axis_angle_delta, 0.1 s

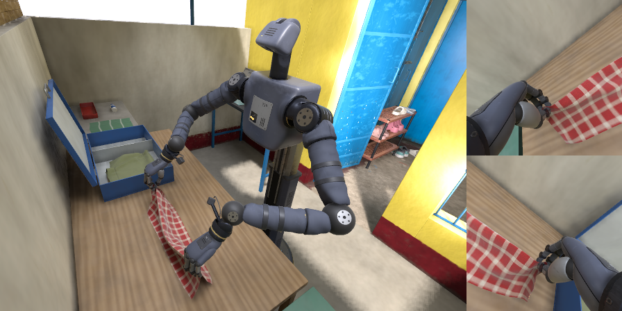R 540 -169 119, 8 0 -100, 100 0 8, 0, tips 19 47 121, 26 58 126, 5 52 123, -13 50 122, -28 52 109. L 540 277 119, 8 0 -100, -100 -2 -8, 0, tips 18 -46 121, 24 -58 126, 4 -53 123, -13 -51 122, -27 -53 110. Base. Camera 714 687 806, -49 -70 -52, -84 53 7

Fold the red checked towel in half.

right position: 1.3 0.0 2.4; rotation: 0.14 -0.90 0.41 1.2; thumb: 0.0 2.2 -1.2; index: -0.6 -2.0 -0.8; middle: 0.0 -0.5 -0.2; ring: 0.0 -0.1 0.0; little: 0.0 -0.1 0.0
left position: 1.0 0.0 2.3; rotation: 0.16 -0.99 0.00 1.1; thumb: 0.1 -2.2 -1.2; index: -0.4 1.9 -0.8; middle: 0.0 0.4 -0.3; ring: 0.0 0.0 0.0; little: 0.0 0.0 0.0
base: 0.0 0.0 0.0
